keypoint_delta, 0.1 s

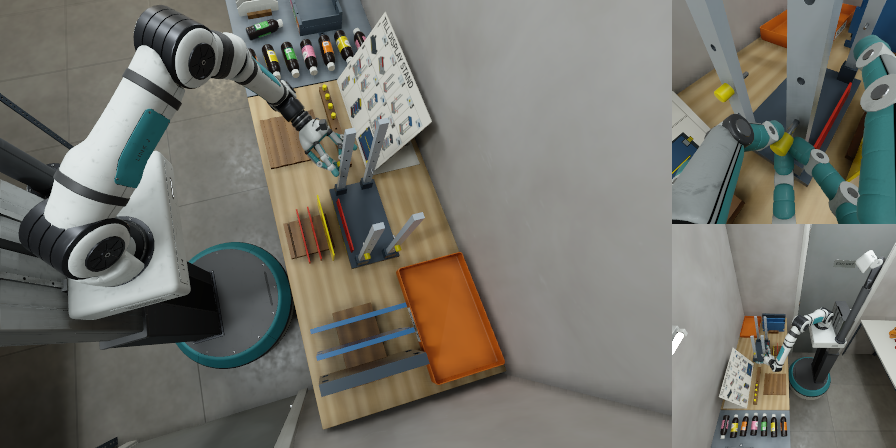R 35 879 476, 67 45 -60, -66 72 -19, 9, tips 0 -14 146, 89 -29 145, 6 10 147, -7 10 146, -89 -29 145. Base. Camera 1026, 3 95 31, 100 -3 0

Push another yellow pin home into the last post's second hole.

R504499485503501503496507501t500528479i501499499m488476482r516481483l500500500 B500500500
